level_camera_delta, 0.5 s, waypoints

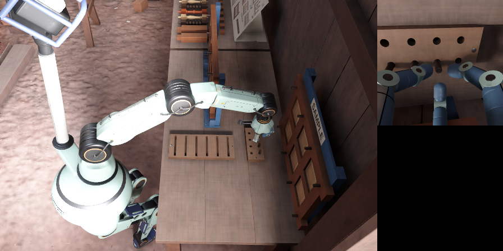R 319 1222 839, 8 99 13, 51 -15 85, 23, tips 0 -20 146, 17 10 146, -16 10 146. Base. Camera 1289, 0 81 59, 100 0 0

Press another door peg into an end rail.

R500519500500500500501t500500500i500500500m500500500
